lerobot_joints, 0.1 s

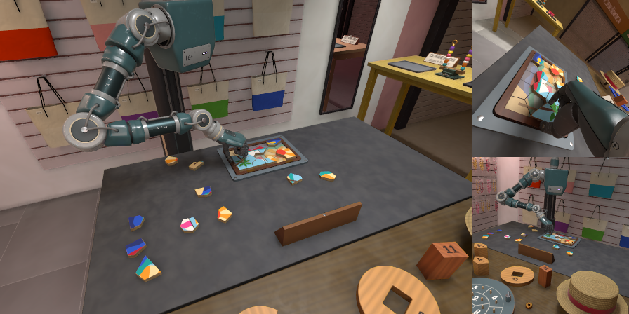R joints 17 53 -68 129 13 -44 30, 321 -24 32, 9 10 -99, 64 76 13, 25, tips 15 18 125, 15 72 125, 7 45 64, -10 42 57, -21 41 52. Torso joints 826. Base. Camera 806 -601 562, -53 62 -58, 77 64 -3
{"j1.pos": 16.8, "j2.pos": 52.8, "j3.pos": -67.8, "j4.pos": 129.5, "j5.pos": 12.8, "j6.pos": -44.0, "j7.pos": 30.3, "grip.pos": 26, "thumb_x.pos": 14.8, "thumb_y.pos": 18.2, "thumb_z.pos": 124.6, "index_x.pos": 14.5, "index_y.pos": 71.9, "index_z.pos": 125.3, "middle_x.pos": 6.7, "middle_y.pos": 44.6, "middle_z.pos": 64.2, "ring_x.pos": -10.0, "ring_y.pos": 42.4, "ring_z.pos": 57.1, "little_x.pos": -21.2, "little_y.pos": 40.8, "little_z.pos": 52.1, "t1.pos": 826.0, "forward.pos": 0.0, "left.pos": 0.0, "turn_left.pos": 0.0}

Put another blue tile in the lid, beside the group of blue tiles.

{"j1.pos": 16.8, "j2.pos": 52.8, "j3.pos": -67.8, "j4.pos": 129.5, "j5.pos": 12.8, "j6.pos": -44.0, "j7.pos": 30.3, "grip.pos": 32, "thumb_x.pos": 14.8, "thumb_y.pos": 13.2, "thumb_z.pos": 124.6, "index_x.pos": 14.5, "index_y.pos": 78.0, "index_z.pos": 125.3, "middle_x.pos": 6.7, "middle_y.pos": 44.6, "middle_z.pos": 66.2, "ring_x.pos": -10.0, "ring_y.pos": 41.4, "ring_z.pos": 58.1, "little_x.pos": -21.2, "little_y.pos": 40.8, "little_z.pos": 53.1, "t1.pos": 826.0, "forward.pos": -0.2, "left.pos": 0.1, "turn_left.pos": 0.0}
